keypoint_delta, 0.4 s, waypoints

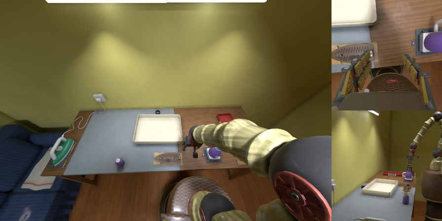R 173 752 300, 7 99 15, 100 -7 -2, 77. Base. Camera 968, 0 76 64, 100 0 0

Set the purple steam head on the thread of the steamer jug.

R348516491495501453480502532 B500500500
